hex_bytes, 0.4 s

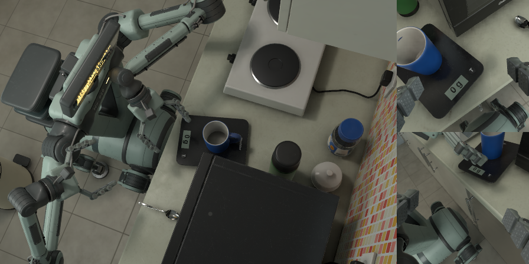R -388 1161 293, 62 57 54, 40 36 -84, 116. L -203 1216 381, 45 77 -45, -71 0 -71, 116. Camera 1354, -10 95 30, 99 11 0

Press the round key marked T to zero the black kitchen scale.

done
